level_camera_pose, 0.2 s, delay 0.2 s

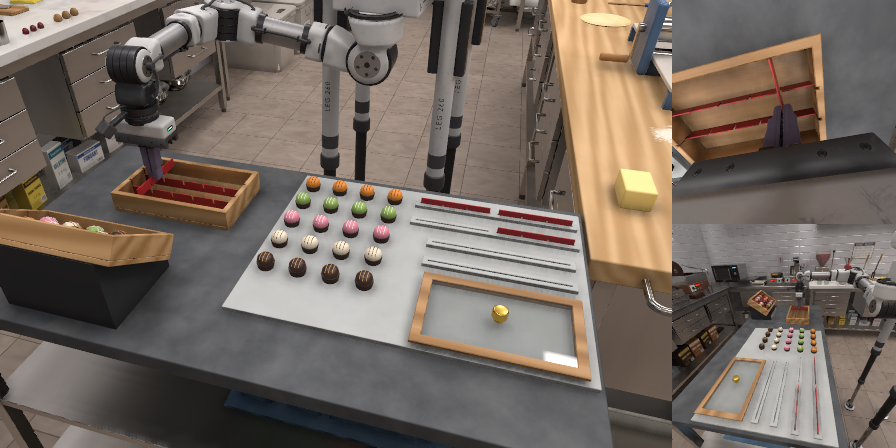R -369 548 932, 0 100 1, -96 0 28, 1. Base. Camera 603, 0 59 81, 100 0 0
R408637483500600501404500528001 B500500500

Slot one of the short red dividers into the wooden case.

R408639483500600501404500528000
